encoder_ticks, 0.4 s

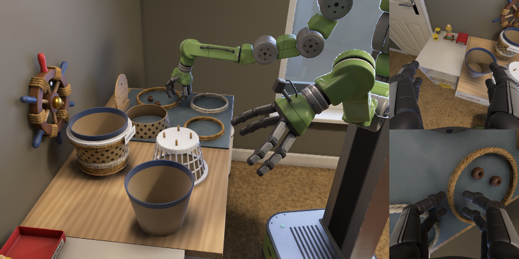R joints 18 21 42 30 22 -92 48, 645 -406 859, 23 -18 -96, 75 -59 29, 31, tips 18 -23 147, 18 24 147, -18 24 147, -18 -23 147. L joints 44 -9 83 60 69 -111 96, 560 470 1176, 79 0 -62, 0 -100 0, 126, tips 18 74 147, 18 -74 147, -18 -74 147, -18 74 147. Torso joints 737. Base. Camera 763 1099 1613, -11 -84 -53, -99 13 2
2252,2282,2529,2392,2293,1000,2597,31,18,-23,147,18,24,147,-18,24,147,-18,-23,147,2552,1945,2997,2727,2838,784,3141,126,18,74,147,18,-74,147,-18,-74,147,-18,74,147,737,0,0,2048

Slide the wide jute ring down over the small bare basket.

2254,2306,2479,2376,2271,1054,2579,24,18,-21,147,18,21,147,-18,21,147,-18,-21,147,2553,1945,2997,2727,2839,784,3141,126,18,74,147,18,-74,147,-18,-74,147,-18,74,147,737,0,0,2048
